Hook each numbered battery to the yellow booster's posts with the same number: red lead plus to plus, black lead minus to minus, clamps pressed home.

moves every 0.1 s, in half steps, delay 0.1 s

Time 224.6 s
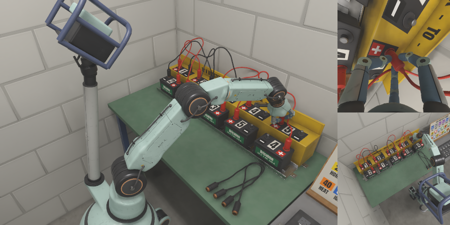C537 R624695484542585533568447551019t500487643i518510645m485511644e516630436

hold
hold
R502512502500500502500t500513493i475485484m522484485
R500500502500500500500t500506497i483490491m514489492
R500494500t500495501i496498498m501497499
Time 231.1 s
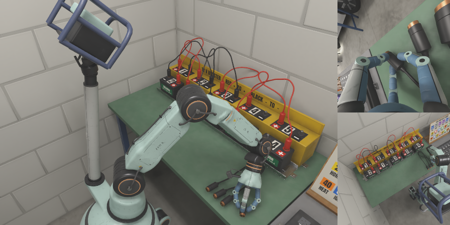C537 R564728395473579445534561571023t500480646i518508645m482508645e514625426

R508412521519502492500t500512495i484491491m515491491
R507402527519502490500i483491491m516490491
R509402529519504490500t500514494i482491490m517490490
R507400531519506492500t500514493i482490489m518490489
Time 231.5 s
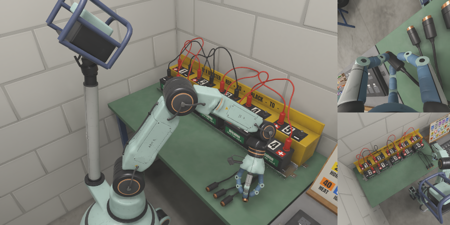C537 R565710401478587456539549578022t500480646i517507645m482507645e502615424

R507398531519506492500t500515493i481490489m520490489
R507400531519504490500t500516492i480490488m521489488
R505400529521506490500i479489487m521488487
R504400522521506490500t500517491i478489486m522488486
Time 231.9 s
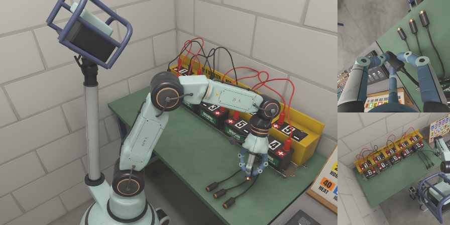C537 R567687408484594470546534582022t500481646i517507645m482507645e492610422

R504398518521506488500t500518491i477488486m523487485
R504398517523506486500i477488485m524487484
R505396515526506484500t500519491i476488485m525487484
R503398512526504484500
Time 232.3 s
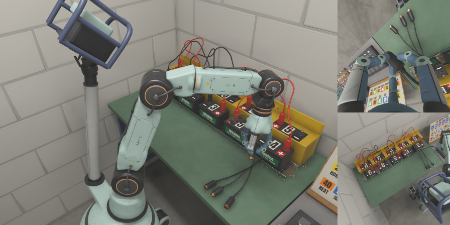C537 R568665412493599488552514584022t500481646i517507645m482507645e485607420

R503398510528504485500
R503396510530506483500
R503398508530506483500
R501398508530504481500
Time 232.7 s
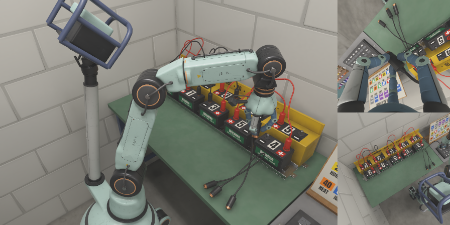C537 R569642415506599509555489582021t500481646i517507645m482507645e482606418

R501400508530504481500
R499402506530506479500
R500408504530506479500
R500410502530504479500
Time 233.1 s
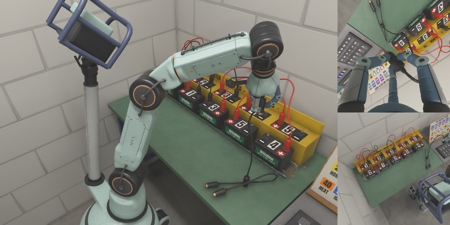C537 R569620417522593530555462575020t500483645i517506645m483507645e482605416

R502416500528504481500t500516491i475489484m526487483
R500434498524504484500
R500452500517502488500
R500474500509500493500
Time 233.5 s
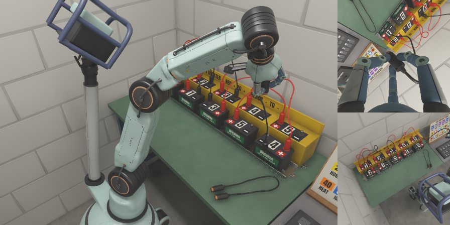C537 R569604418534583545550444566020t500483645i517507645m483507645e483606413

R500494500
hold
hold
Ri474490484m526488483
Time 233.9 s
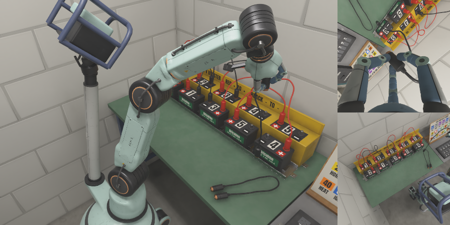C537 R569604418535582545550443565020t500483645i517507645m483507645e483606413

hold
hold
hold
hold
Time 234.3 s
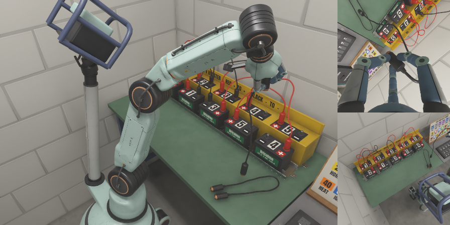C537 R569604418535582545550443565020t500483645i517507645m482507645e483606413

hold
hold
Rt500515492i474490484m527489483
hold
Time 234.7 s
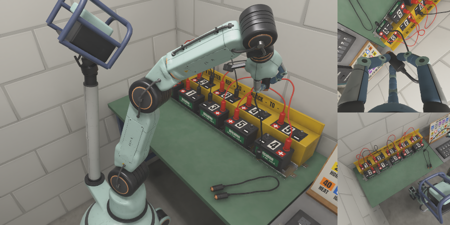C537 R569604418535582545550443565020t500483645i517507645m482507645e483606413

hold
hold
hold
hold
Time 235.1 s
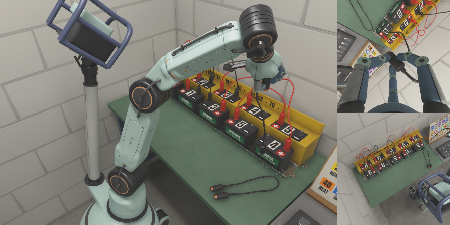C537 R569604418535582545550443565020t500483645i517507645m483507645e483606413

hold
Ri473491484m528489482
hold
hold
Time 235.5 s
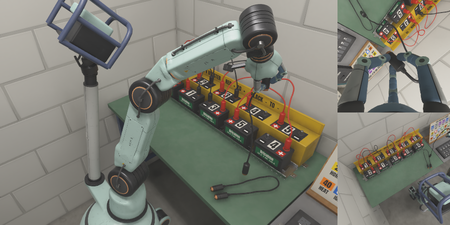C537 R569604418535582545550443565020t500483645i517507645m483507645e483606413

hold
hold
hold
hold
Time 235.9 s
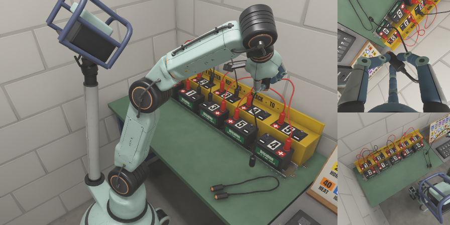C537 R569604418535582545550443565020t500483645i517507645m483507645e483606413

hold
hold
Rt500514493i473492484m529490482
hold
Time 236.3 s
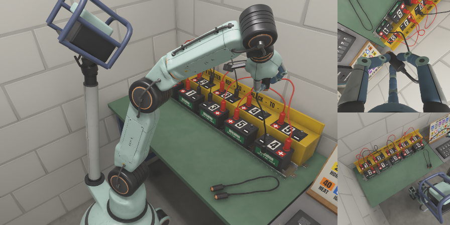C537 R569604418535582545550443565020t500483645i517507645m483507645e483606413

hold
hold
hold
hold
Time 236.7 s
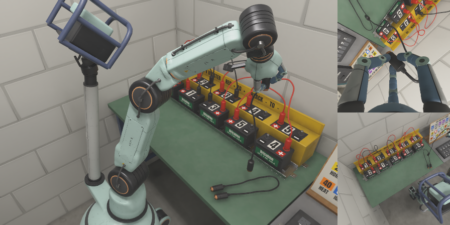C537 R569604418535582545550443565020t500483645i517507645m483507645e483606413

hold
Ri472492483m529490481
hold
hold
